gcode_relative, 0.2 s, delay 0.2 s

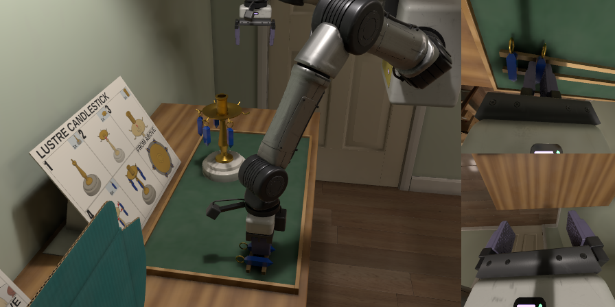R 494 -3 287, 2 3 -100, 99 15 3, 94. L 379 646 35, 0 0 -100, 0 -100 0, 12. Base. Camera 286 1350 676, 18 -84 -50, -98 -20 -3

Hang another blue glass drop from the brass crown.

T2 G91 G1 X0.8 Y-0.6 Z21.1 A0.0 B0.0 C-0.5 S0.0
